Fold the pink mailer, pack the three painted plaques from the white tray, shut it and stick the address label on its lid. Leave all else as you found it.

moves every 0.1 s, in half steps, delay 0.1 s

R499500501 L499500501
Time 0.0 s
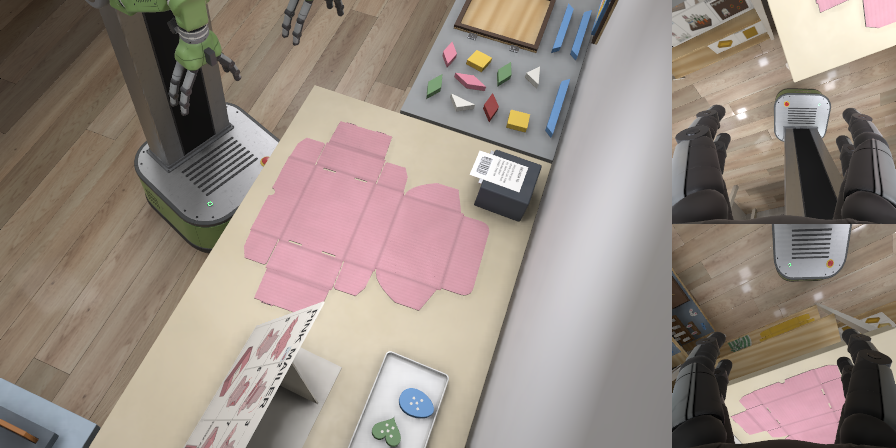C557 R440749498500600500571500571126t518426647i518574647m482574647r482426647e384714543 L499749554500600500429500430126t518574647i518426647m482426647r482574647e456714612

Lt500502499i500498499m500498499r500502499
Lt500510495i500490495m500490495r500510495
Lt500519488i500480489m500480489r500520489
Lt500523483i500476484m500476484r500524484
Lt500518485i500481486m500481486r500519486
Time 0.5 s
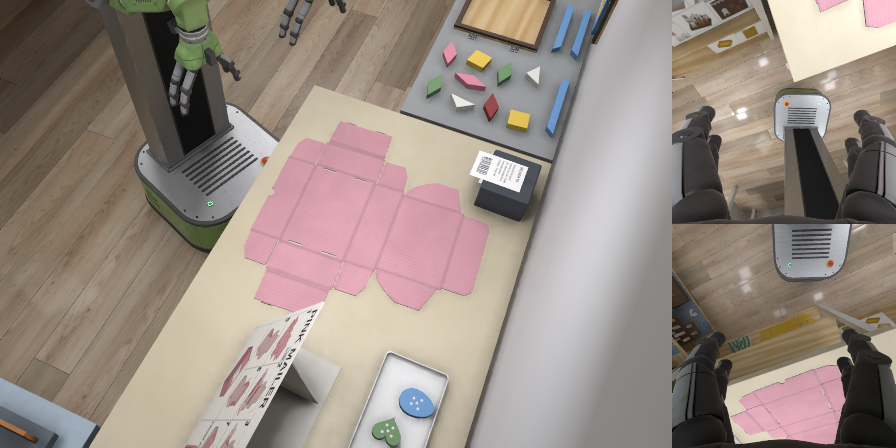C557 R440749498500600500571500571126t518426647i518574647m482574647r482426647e384714543 L498749554500600500429500430126t518592636i518409637m482409637r482591637e456714612

Lt500509491
Lt500503497
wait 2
Rt500498499i500503499m500503499r500497499
Rt500490495i500510495m500510495r500490495
Rt500481488i500520489m500520489r500480489
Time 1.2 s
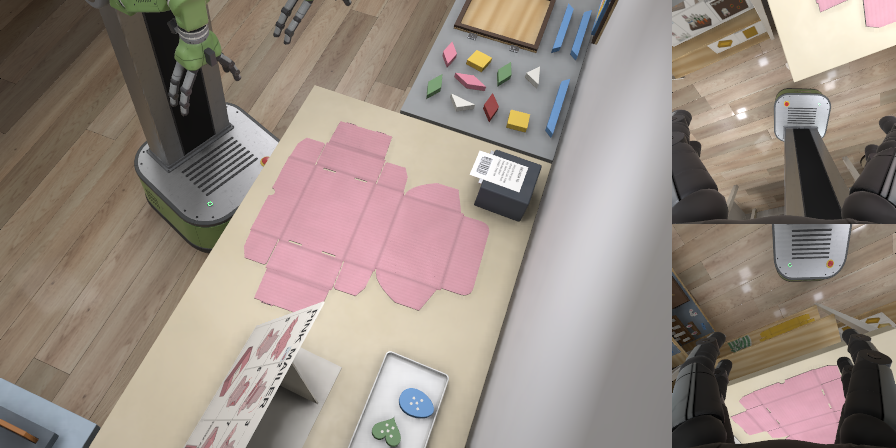C557 R440749498500600500571500571126t518426646i518574647m482574647r482426647e384714543 L498749554500600500429500430126t518601627i518400630m482400630r482600630e456714612

Rt500476482i500524484m500524484r500476484
Ri500519486m500519486r500481486
Ri500511491m500511491r500489491
hold
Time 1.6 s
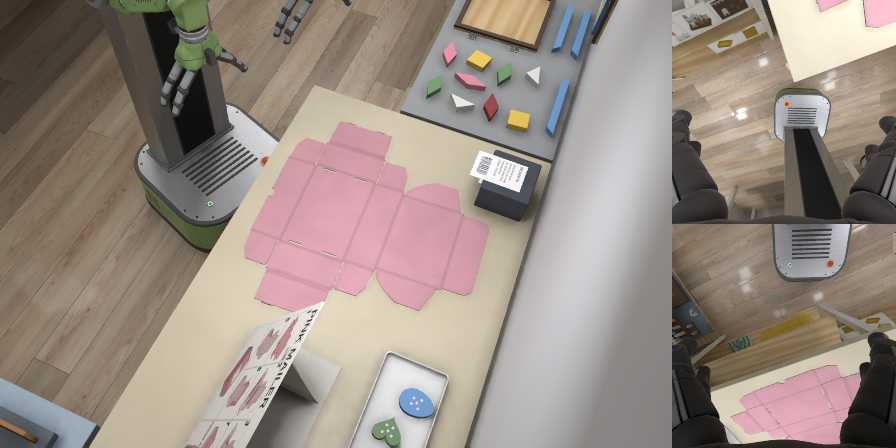C557 R440749498500600500571500571126t518401630i518597633m482597633r482403633e384714543 L499749554500600500429500430126t518601627i518400630m482400630r482600630e456714612

hold
R509498505503502497500i500499501m500499501r500501501 L503500503501500499500t500499500i500501500m500501500r500499500
R550496528517516478500t500506505i500493505m500493505r500507505e508514494 L526514510506496490500t500494505i500507504m500507504r500493504e501498499
R595494555531532456500t500512509i500487508m500487508r500513508 L549528517513494482500t500488510i500512508m500512508r500488508
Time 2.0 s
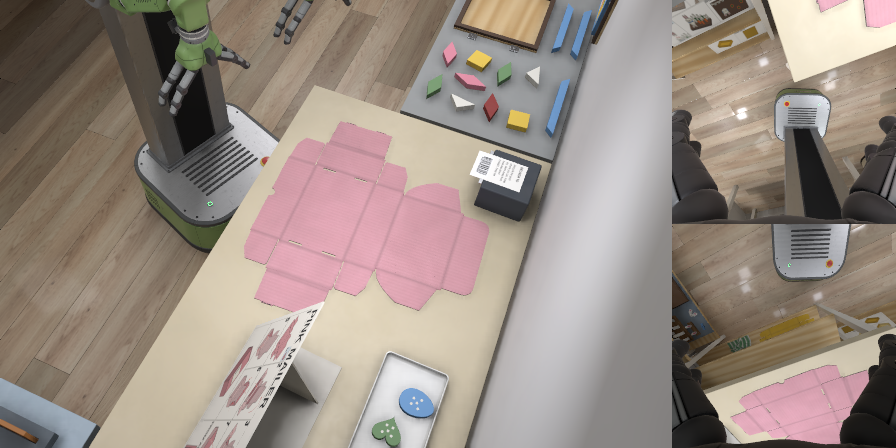C557 R441749499501600501571499570126t518399627i518601629m482601629r482399629e385714543 L499749554500600501429501430126t518601627i518400630m482400630r482600630e456714612

R617480558538540448500t500511509i500488508m500488508r500512508 L559534521516494479500t500488510i500513508m500513508r500487508
R623464548541540445500t500512509i500490507m500490507r500511507 L562532520516494476500t500488510i500511508m500511508r500489508
R622450534542542444500t500511508i500490507m500490507r500510507 L565526520515492474500t500488508i500511507m500511507r500489507
R619436520542544441500t500511507i500486508m500486508r500513508 L565520520515492471500t500488507i500512507m500512507r500488507
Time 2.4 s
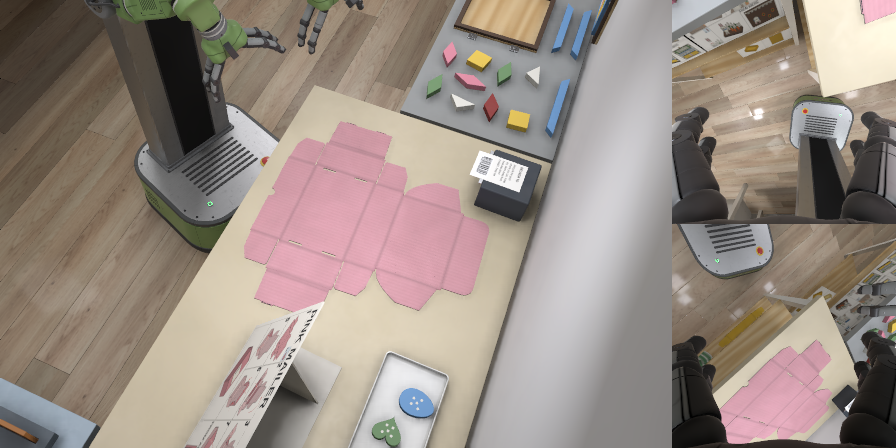C557 R469744511543587523578452539126t518414639i518587639m482587639r482413639e388722541 L513757559516598513435521427126t518586640i518415640m482415640r482585640e459718609

R611420502542544441500t500510507i500485507m500485507r500513507 L566518522517494469500t500488505i500513505m500513505r500487505
R601410483542544441500t500509504i500486504m500486504r500514504 L566516522517494469500t500491503i500512503m500512503r500488503
R588402464542546441500t500508502i500489502m500489502r500512502 L569508519515494468500i500510502m500510502r500490502
R575400449542548441500t500507500i500489500m500489500r500511500 L570500517514494467500t500496501i500511501m500511501r500489501
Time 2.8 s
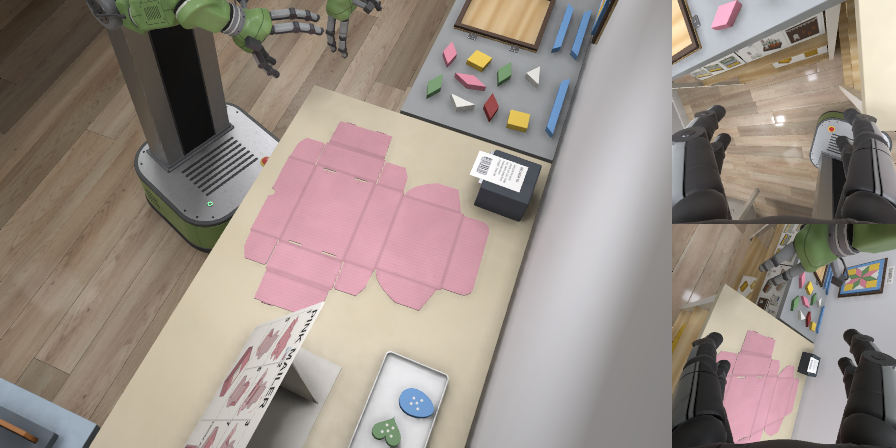C557 R492728511577558525560420500126t518425646i518572646m482572646r482427646e390726539 L527760563533591525444540427126t518573646i518429646m482429646r482571646e460722607

R557398433542550441500t500505500i500488500m500488500r500512500 L569496516512496465500t500496500i500512500m500512500r500488500
R540400418542552441500t500505500i500488500m500488500r500512500 L569494516513496464500t500493500i500511500m500511500r500489500
R520406405542552441500t500509500i500488500m500488500r500512500 L567486512515498462500t500490500i500511500m500511500r500489500
R501414394540552442500t500510500i500488500m500488500r500512500 L567478506513500461500t500490500i500512500m500512500r500488500
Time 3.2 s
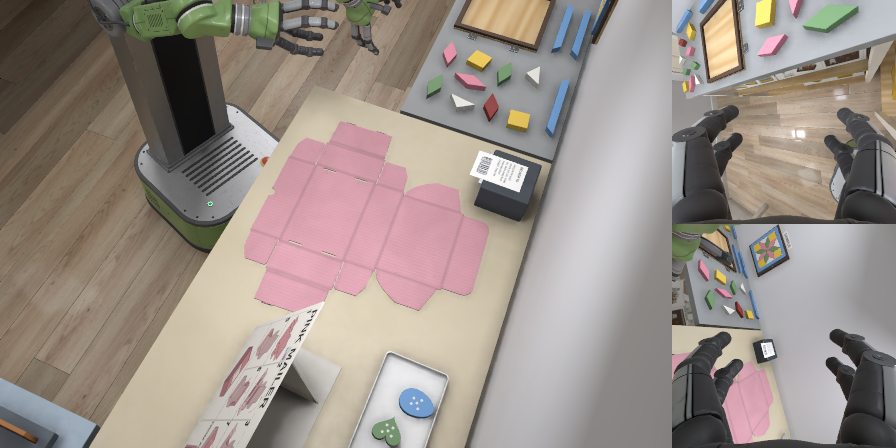C557 R506705496599515504516411458108t518434647i518558647m482558647r482442647e391729538 L543760567553577535460559430108t518566647i518443647m482443647r482557647e463726604

R480426386539552444500t500510500i500488500m500488500r500512500 L567476503510502461500t500491500i500512500m500512500r500488500
R463438382538552445500t500509500i500495500m500495500r500505500 L565474502510504461500t500491500i500510500m500510500r500490500
R446456383536552447500t500509500i500495500m500495500r500505500 L561468495510506461500t500491500i500505500m500505500r500495500e511520488
R434472388538552448500t500510500i500496500m500496500r500504500e496490504 L556462488510508461500t500491500i500503500m500503500r500497500e511520488
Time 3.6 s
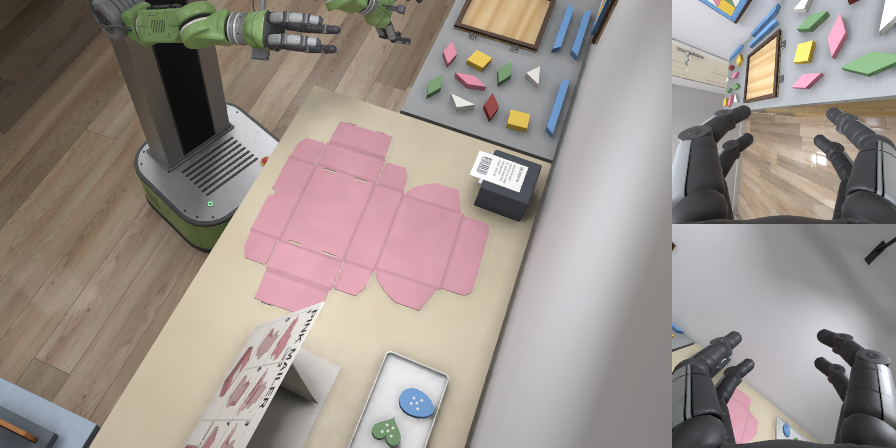C557 R503688471592480467463432437082t518446647i518545647m482545647r482455647e391731538 L559755567572556541478574437082t518554647i518456647m482456647r482544647e465730601

R423488394537550450500t500510500 L553458485510508461500t500490500
R407496394535552445500t500504499i500490499m500490499r500509499e487368512 L553458483510510461500t500497500i500510499m500510499r500490499
R383514388539560441500t500499500i500499500m500499500r500501500 L547456475509514463500t500501500i500501500m500501500r500499500
R381544399538558451500t500502500r500499500 L540456466509518463500t500498500
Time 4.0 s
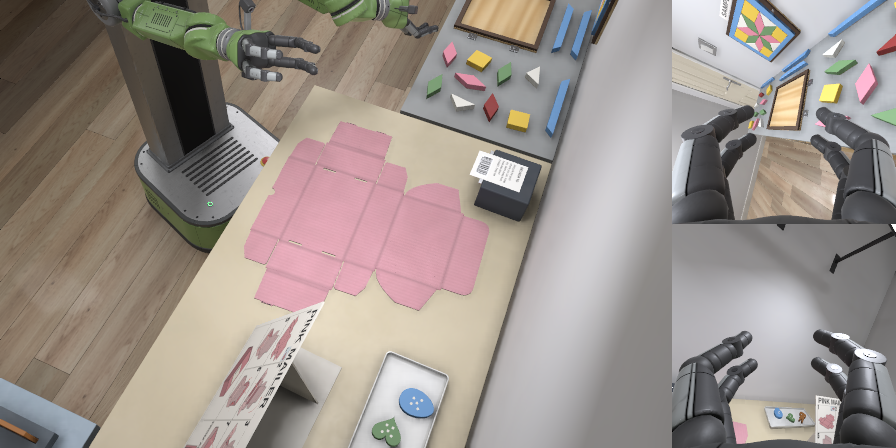C557 R489684448565464433424469443066t518457647i518540646m482540646r482460647e390717539 L572745564586531540497582443067t518543647i518460647m482460647r482540647e468732598

R395560420536552457500 L539456459511520464500
R397570432534552458500t500503500i500502500m500502500 L538454457509520465500
R400582446532550461500 L530458451509522468500
R404592458530550463500 L521460446511524470500
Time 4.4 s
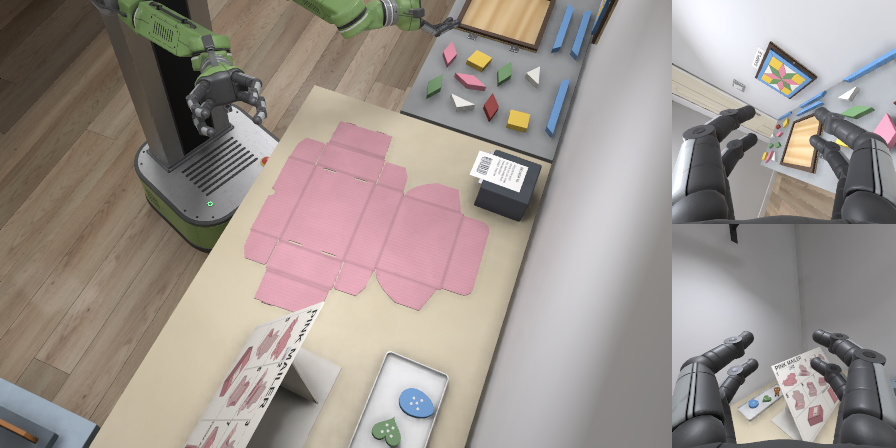C557 R464696428522471407404511474065t518459647i518540647m482540647r482460646e392714537 L581735555595505530512585449066t518541647i518460647m482460647r482540647e471734595

R410602469531550466500 L517460445512526471500
R421610475529546470500 L515462444511526472500
R444616469524540482500 L509468439513528474500
R472608462515530498500 L503474433516530476500
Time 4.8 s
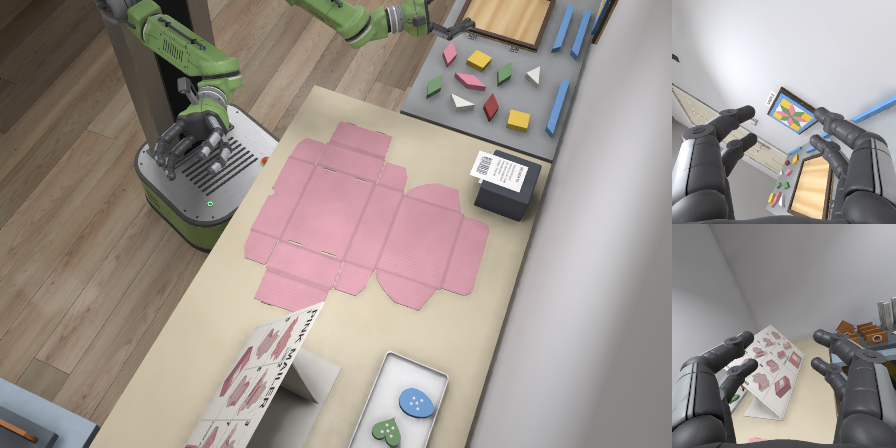C557 R444719419483492402408536513066t518459647i518541647m482541647r482459646e397716532 L586726542598482512521585453066t518541647i518460647m482460647r482540647e473735593

R519540461493510526500 L500478431519530479500
R562462467472486556500 L499478432517530481500
R590432480465474570500 L493486432519530482500
R605436497465470576500 L487498433523528486500
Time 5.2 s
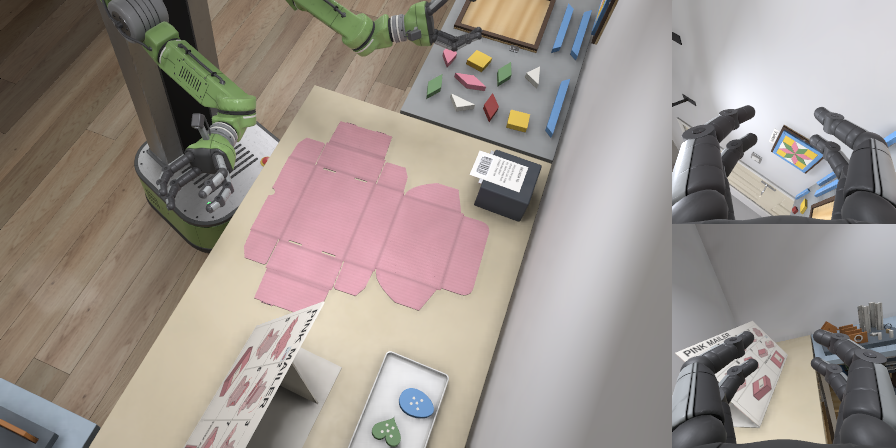C557 R450726410481478404402514516066t518459647i518541647m482541647r482459646e408721522 L586720524593466485526587459066t518541647i518460647m482460647r482540647e476736591

R614454507468470578500 L485504433523528489500
R620476513471470581500 L486508431523530489500
R620504515475470582500 L486518434526528491500
R616530517479474583500 L486532440531526495500
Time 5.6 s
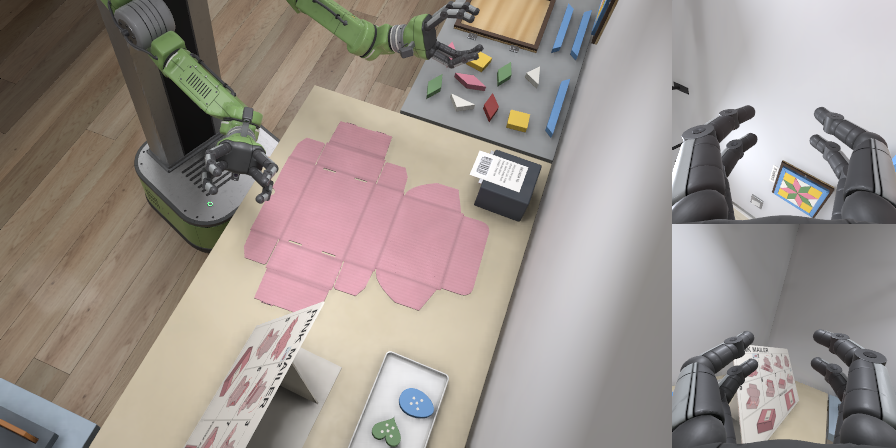C557 R473717411516458411406465500066t518459647i518541647m482541647r482459646e410722519 L583721510585462464526591467066t518541647i518460647m482460647r482540647e478737589

R606554519482476586500 L484538443531524498500
R593568519485478583500 L485536447530522500500
R554550511492486554500e498528496 L490522467520516499500e507498495
R516520506497494521500 L494508489
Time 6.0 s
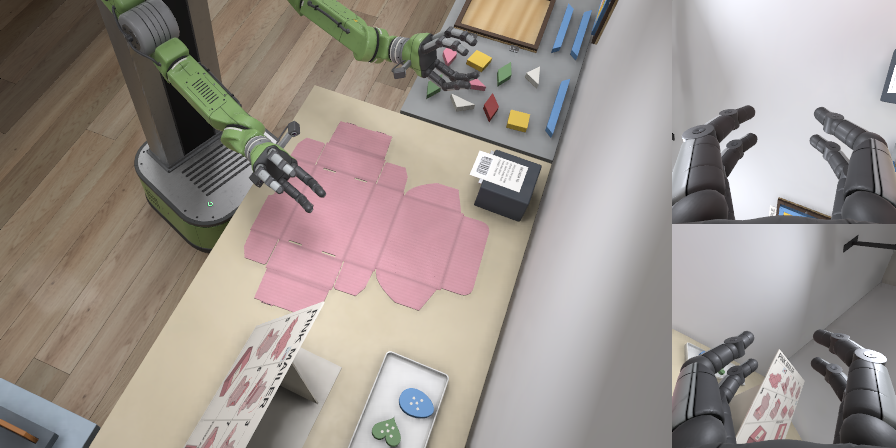C557 R498728415554468422445417496066t518459647i518541647m482541647r482459646e412722516 L581730497576471442524596484066t518541647i518460647m482460647r482540647e479737588

R500502506 L496500499
hold
hold
hold
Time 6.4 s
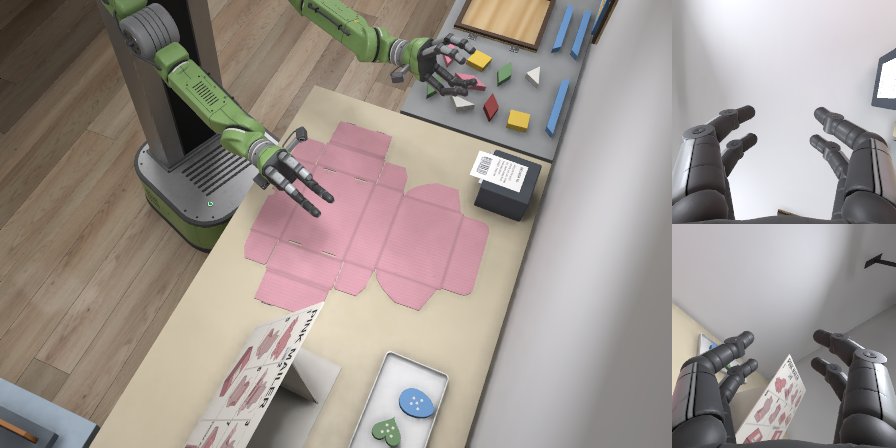C557 R500731415558472424453412496066t518459647i518541647m482541647r482459646e412726516 L580731495575473439524596486066t518541647i518460647m482460647r482540647e480737588

hold
R497498503 L497498503
hold
hold
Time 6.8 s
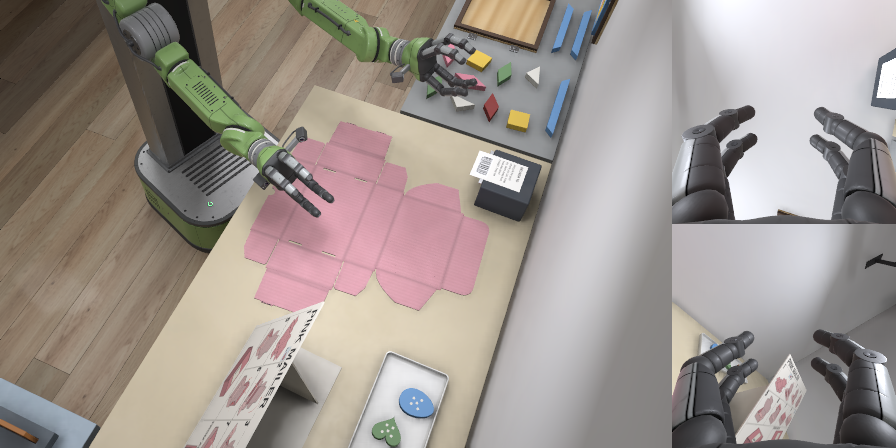C557 R500731415559473424453412495066t518459647i518541647m482541647r482459646e411726516 L580731495575473439524596486066t518541647i518460647m482460647r482540647e480737588

hold
hold
B500498501
B500492505
B501483510
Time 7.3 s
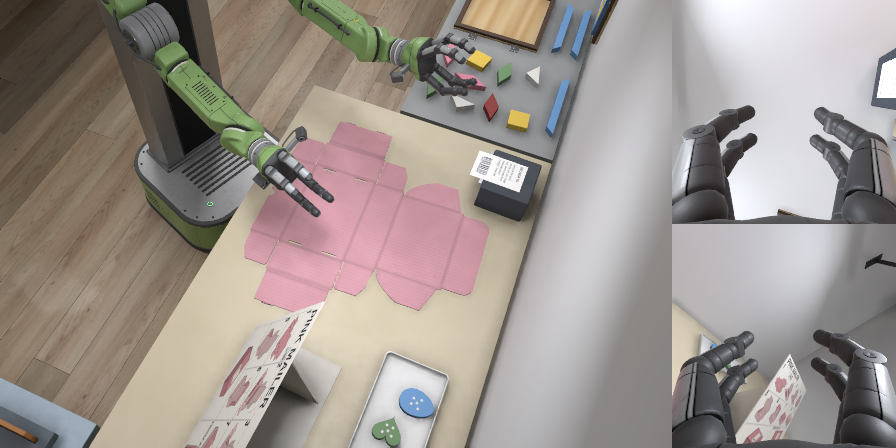C557 R500731415559473424453412495066t518459647i518541647m482541647r482459646e411726516 L580731495575473439524596486066t518541647i518460647m482460647r482540647e479737588

L494496497 B502474515
B503465520
B504457525
B504450529
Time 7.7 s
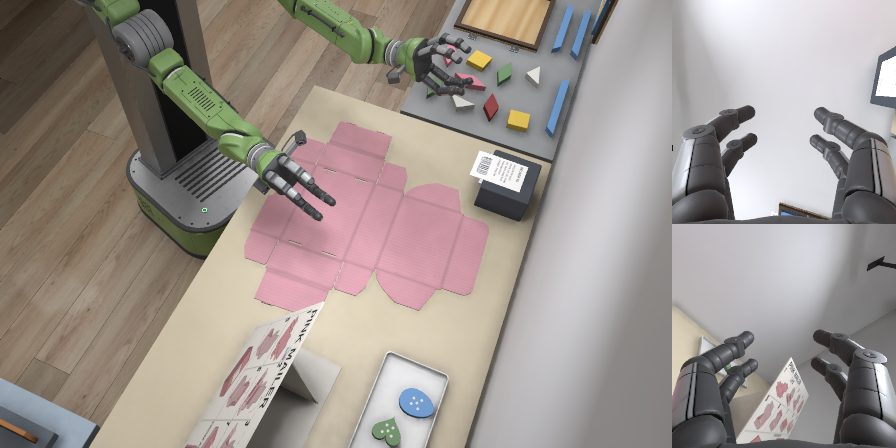C557 R501731411563473427453412493066t518459647i518541647m482541647r482459646e406726504 L576731495578473443525596487066t518541647i518460647m482460647r482540647e469737580

B505445532
B505442535
R499498501 B506439536
B506437537
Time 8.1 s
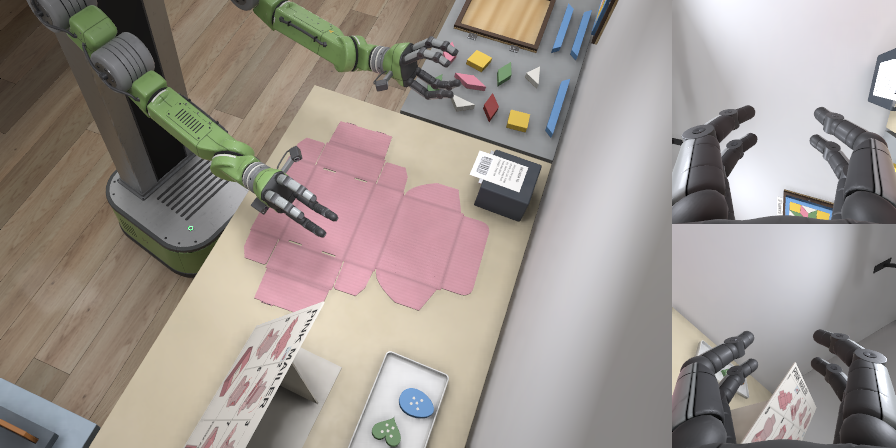C557 R503731403569473433454412489066t518459647i518541647m482541647r482459646e401726490 L570731493582473450526596490066t518541647i518460647m482460647r482540647e458737571

B506437537
B505438536
B505441535
B505445532
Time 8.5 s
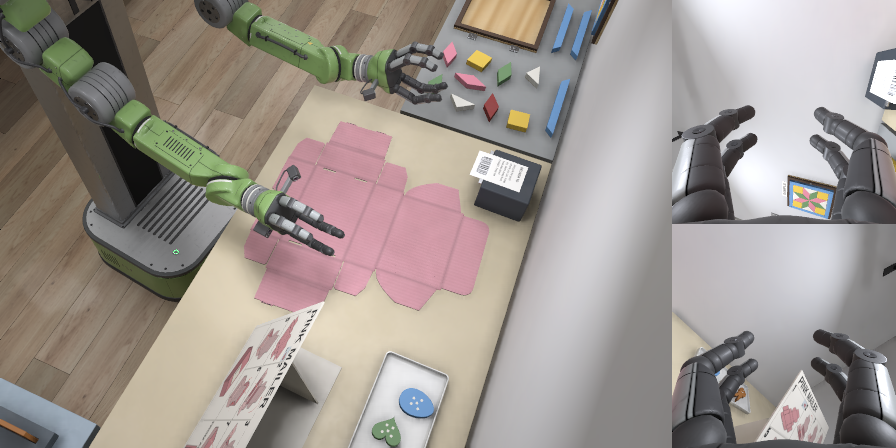C557 R506731392576473441456412484066t518459647i518541647m482541647r482459646e395726468 L563731490587473460527596493066t518541647i518460647m482460647r482540647e443737555

B504451529
B503458525
B503466520
B502474515
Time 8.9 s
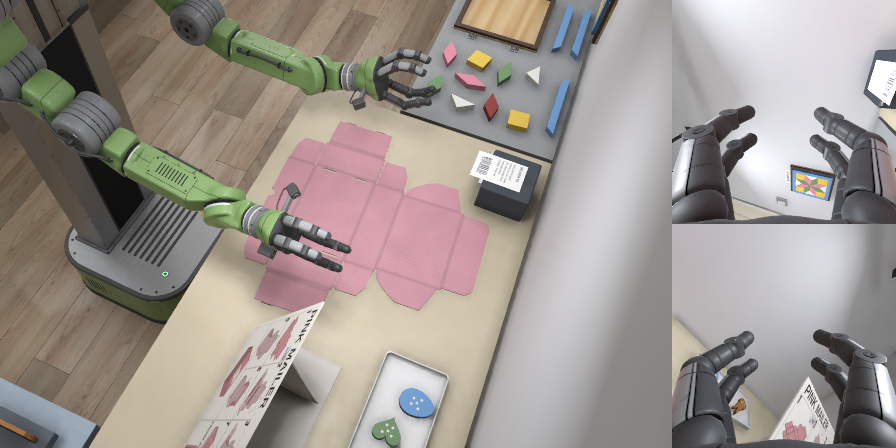C557 R509731385581473448457412480066t518459647i518541647m482541647r482459646e392726450 L557731487591473468527596495066t518541647i518460647m482460647r482540647e432737541

B501483510
B500492505
hold
hold
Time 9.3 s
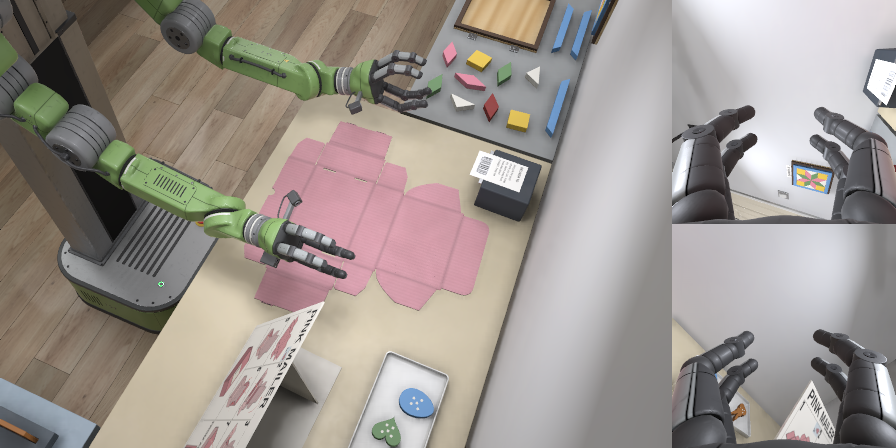C557 R511731382583473451458412478066t518459647i518541647m482541647r482459646e391726444 L555731485592473471527596496066t518541647i518460647m482460647r482540647e428737536

hold
hold
hold
hold
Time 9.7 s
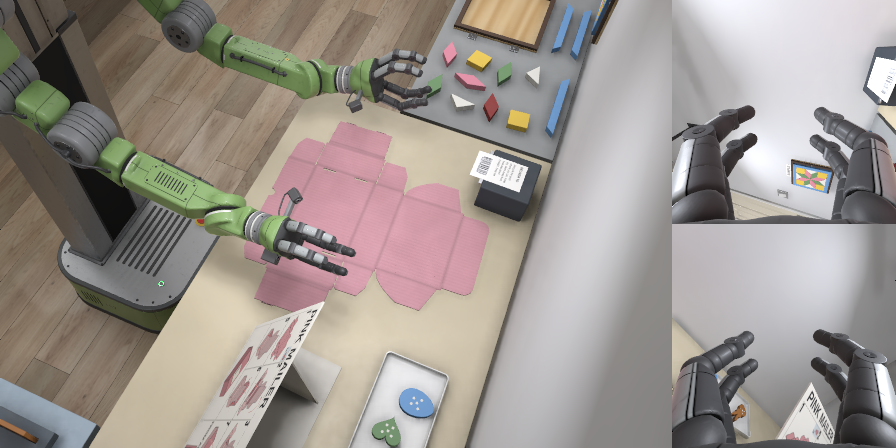C557 R511731383583473451458412478066t518459647i518541647m482541647r482459646e391726444 L556731487592473471527596496066t518541647i518460647m482460647r482540647e428737536

hold
hold
hold
R498490501e504492498 L498492501e504492498
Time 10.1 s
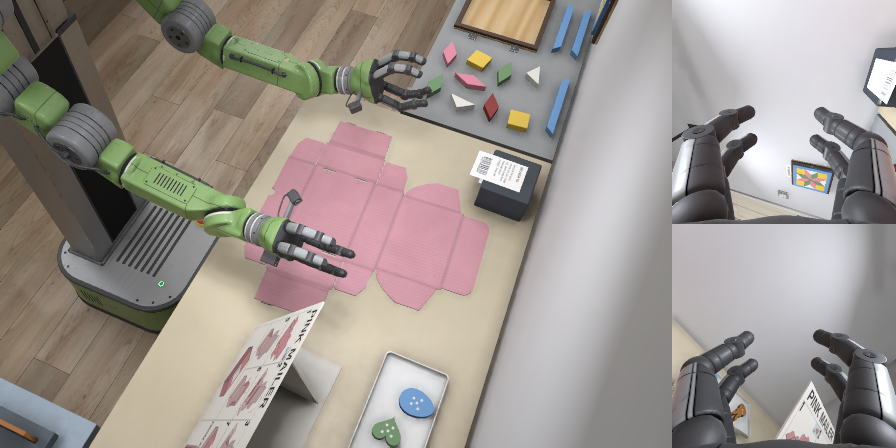C557 R511731382583473451458412478066t518459647i518541647m482541647r482459646e391726444 L556731486592473471527596496066t518541647i518460647m482460647r482540647e428737536

R498476501e504478498 L498476501e504478498
R498462501e502464499 L498460501e502464499
R496450502e502458499 L496450502e502458499
R496446502e500456500 L496446502e502456499
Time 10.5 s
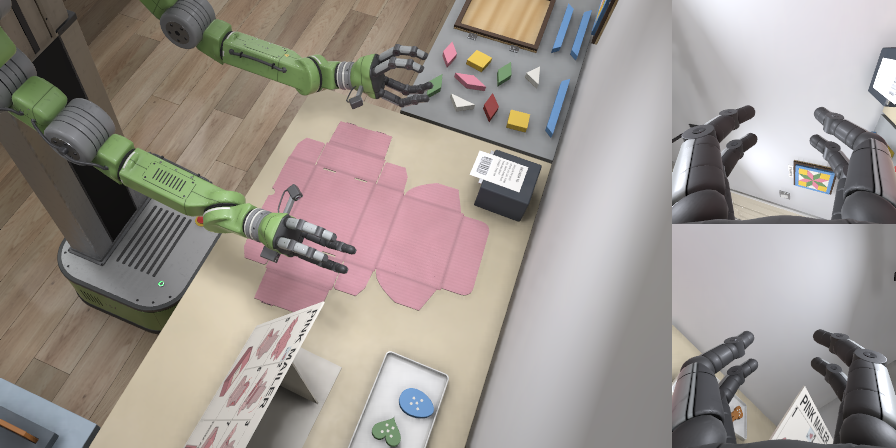C557 R511726382583473451458412478066t518459647i518541647m482541647r482459646e391722444 L556726486592473471527596496066t518541647i518460647m482460647r482540647e428733536

R498450501e502456499 L498450501e504454498
R498456501e504456498 L498456501e504454498
R498460501e504456498 L498460501e504456498
R498470501e505460497 L497470499e504460498
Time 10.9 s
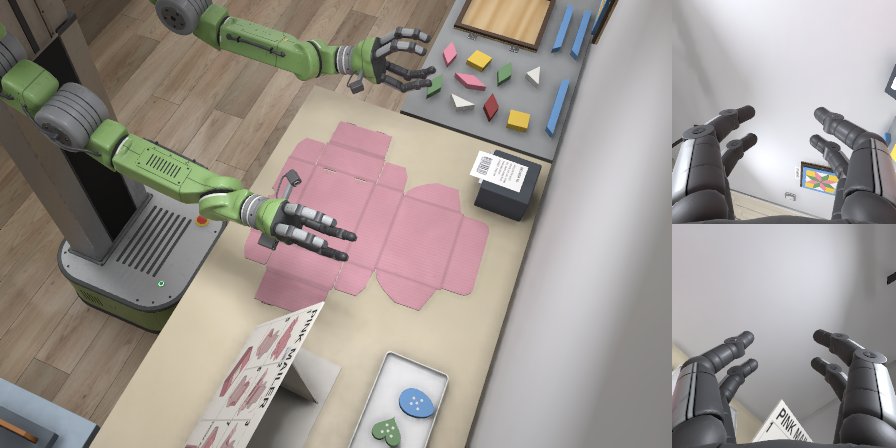C557 R511715383583473451458412478066t518459647i518541647m482541647r482459646e391712444 L556715486592473471527596496066t518541647i518460647m482460647r482540647e428723536

hold
L498496501
hold
hold
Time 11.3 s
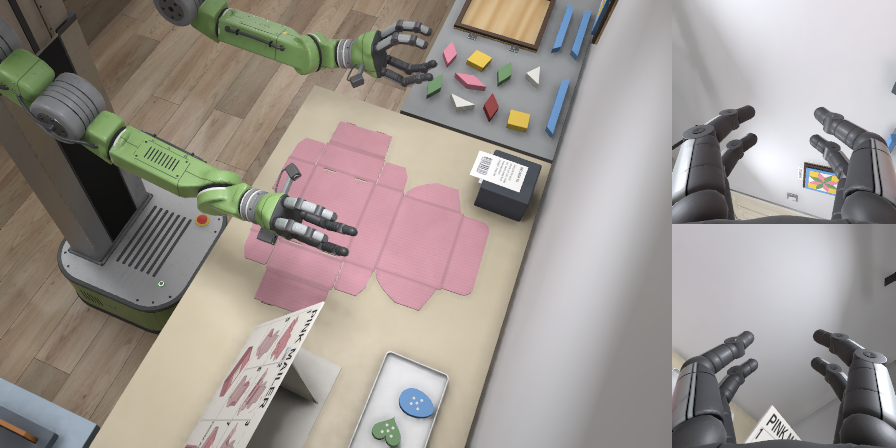C557 R511712383583473451458412478066t518459647i518541647m482541647r482459646e391707444 L556712486592473471527596496066t518541647i518460647m482460647r482540647e428718536

hold
R514542511496494527500 L498542479529506512500
R529588521489490555500 L499588458554512527500
R524608521489488566500 L498610465558512536500
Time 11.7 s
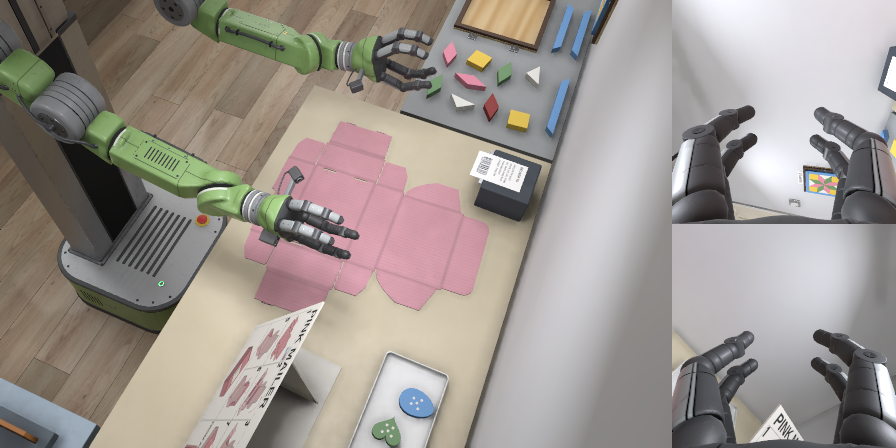C557 R514719384587483454471406480066t518459647i518541647m482541647r482459646e391707444 L556719483592483465521597509066t518541647i518459647m482459647r482540647e428718536

R513610518490488565500 L497612481552510541500e510492497
R500594509492492555500e509498496 L493598499538504539500e510494497
R492574506496494545500e505506497 L492578511524500535500e510492497
R489568505497494542500e511500495 L491572513520498535500e513490495
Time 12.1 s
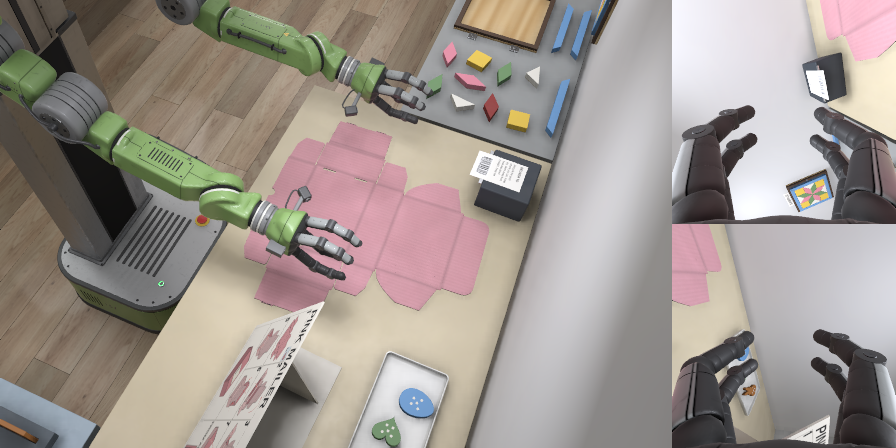C557 R516742387589520460515402487066t518459647i518541647m482541647r482459646e393706443 L555743480589522461496591541066t518541647i518459647m482459647r482541647e429717535

R483580502496492549500 L492576520510490542500
R473596496495492561500 L491586527497480553500
R497584495510492551500 L496576524483470556500
R537554497531496531500 L503554514471464553500
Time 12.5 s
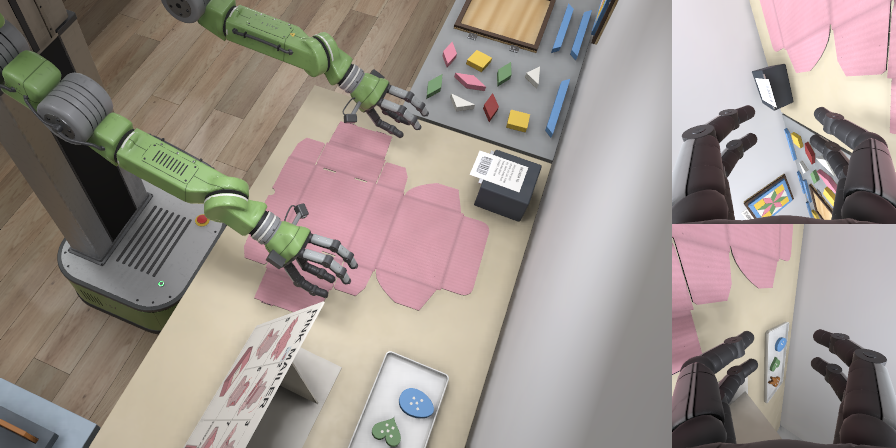C557 R513764387576555465555417489066t518459647i518541647m482541647r482459646e399703439 L553763485578555471456582537066t518541647i518459647m482459647r482541647e435713533

R543522501530498516500 L505530506475472535500
R519504502e529492483 L501510502489488514500e517488494
R499496503505500502500 Le505496497
R493492504
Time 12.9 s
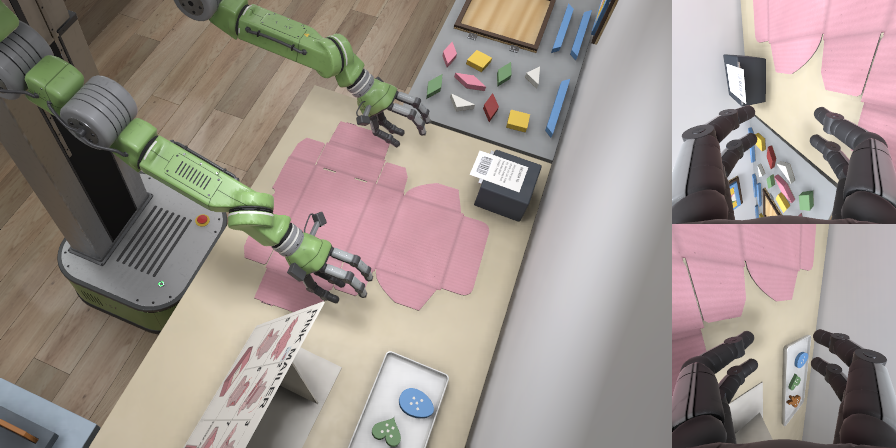C557 R519768387572565474561424478066t518459647i518541647m482541647r482459646e408699435 L554768486572564474439576522066t518541647i518459647m482459647r482541647e439710532

hold
hold
hold
L502502499
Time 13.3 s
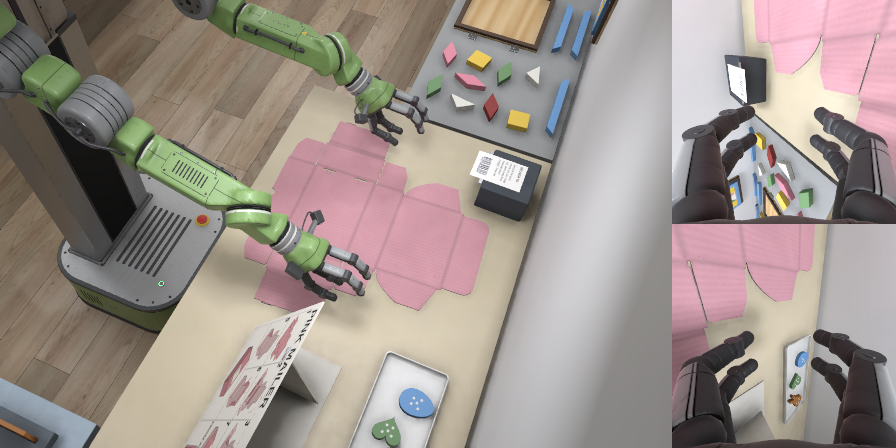C557 R518768387572564474561424478066t518459647i518541647m482541647r482459646e408699434 L554767486572564474440577522066t518541647i518459647m482459647r482541647e439710532

R500498500 L502500499
R498498501 L500498500
hold
hold
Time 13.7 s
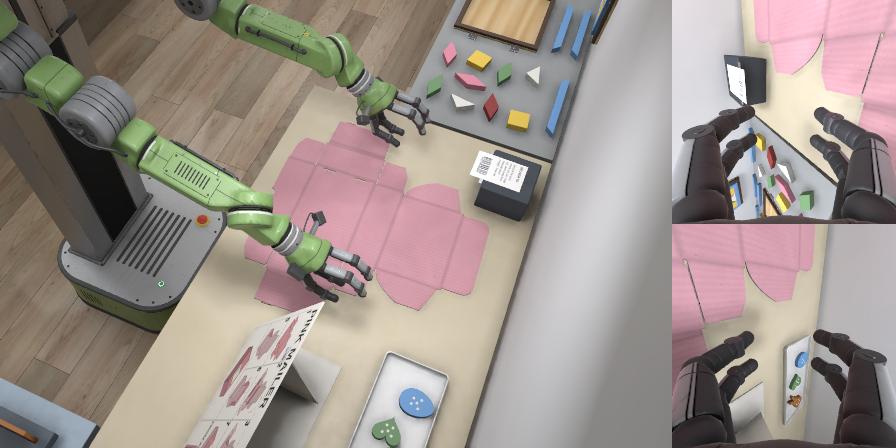C557 R519768387572564474561424478066t518459647i518541647m482541647r482459646e408699434 L555768486572564474440577522066t518541647i518459647m482459647r482541647e439710531

hold
R494538501 L495538498
R487574502500502500500 L491574496
R487562502 L492564497500502500500
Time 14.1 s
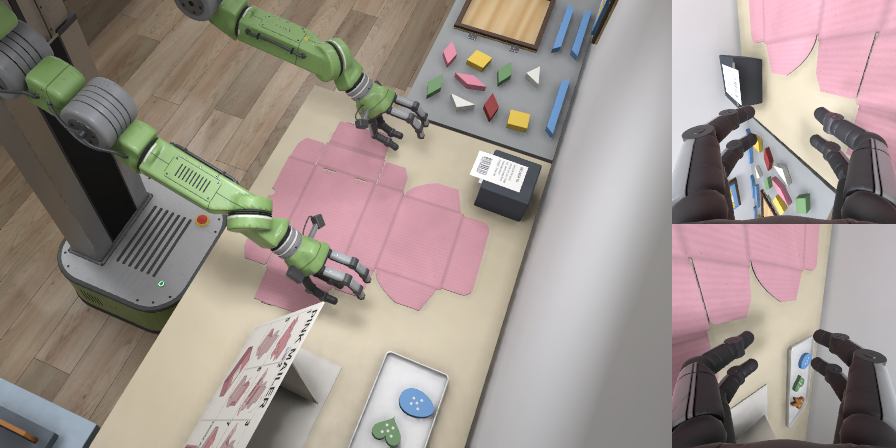C557 R518774387572565474561424478066t518459647i518541647m482541647r482459646e409700434 L554774485572564474439577522066t518541647i518459647m482459647r482541647e440710531

R494530501 L496530500
R495516503 L492516502
R491512504e502512499 L492510502e505498497
R488504508 L487506502e499500498
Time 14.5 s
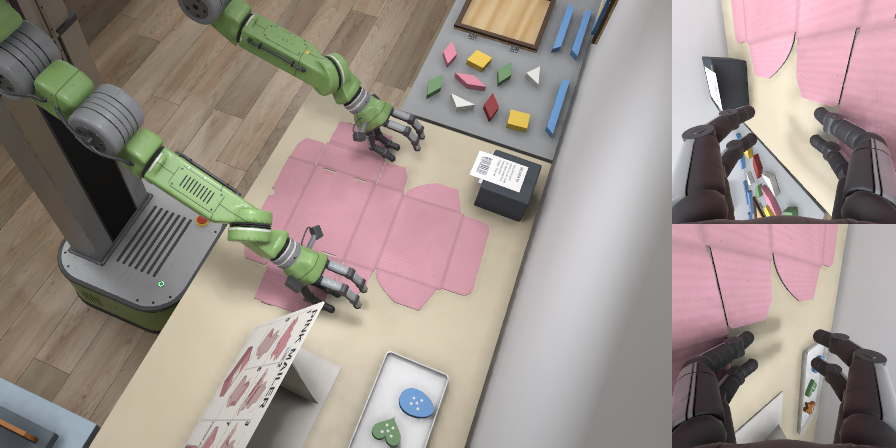C557 R517781387572564474560423477066t518459647i518541647m482541647r482459646e411702433 L553781485572564473440577522066t518541647i518459647m482459647r482541647e442711530

R483504511 L484504504r500501500e492504502
R479504513502500504500 L480504505503500505500e490506503
R475504513503500510500t500499500r500497500e485504510 L476504510504500512500e491506504
R462504517506502517500r500496500 L467506514506502517500r500503500
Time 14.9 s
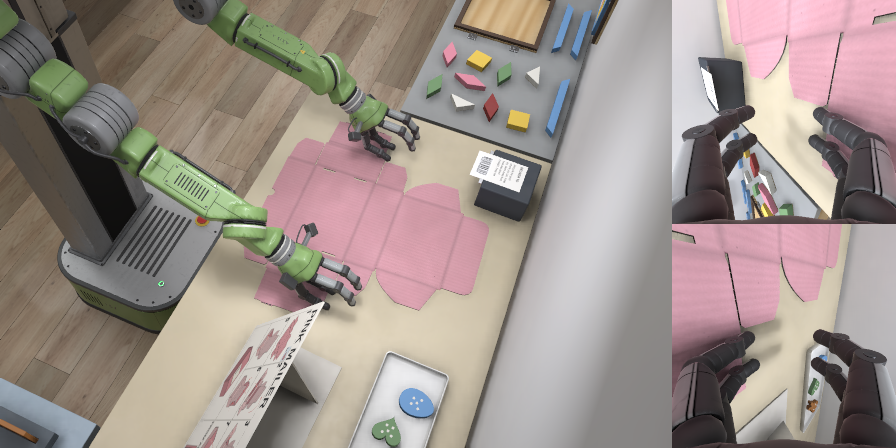C557 R514782389571566474562425477064t518460647i518541647m482541647r482462646e409704434 L550782485570566474438575523064t518540647i518459647m482459647r482539647e440712531

R445506523509502522500t500498500r500495500 L456506520509502522500t500502500r500504500
R434508529512504528500t500497500 L443506524510504529500t500503500r500505500
R426508531512504532500r500495500 L437506525512504532500t500504500
R422510532513504534500t500496500 L437510525514504533500t500504500
